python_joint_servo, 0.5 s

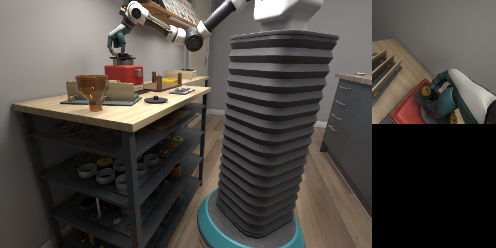R joints 30 36 83 14 -82 31, 532 -530 1052, 0 0 -100, 78 -62 0, 28, tips 16 24 124, 24 67 125, 6 67 125, -10 40 66, -22 39 59. Torso joints 454. Base. Camera 720 559 1025, -46 -83 -32, -88 48 2
arm.servo_j([0.518, 0.635, 1.448, 0.253, -1.436, 0.538])
arm.gripper.move(0.028)
arm.move_thumb(0.016, 0.024, 0.124)
arm.move_index(0.024, 0.067, 0.125)
arm.move_middle(0.006, 0.067, 0.125)
arm.move_ring(-0.010, 0.040, 0.066)
arm.move_little(-0.022, 0.039, 0.059)
torso.move(0.454)
base.move(0.000, 0.000, 0.000)

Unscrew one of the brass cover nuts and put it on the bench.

arm.servo_j([0.611, 0.527, 1.364, 0.144, -1.438, 0.502])
arm.gripper.move(0.025)
arm.move_thumb(0.015, 0.027, 0.124)
arm.move_index(0.024, 0.066, 0.125)
arm.move_middle(0.007, 0.067, 0.125)
arm.move_little(-0.021, 0.039, 0.059)
base.move(0.000, -0.001, -0.001)
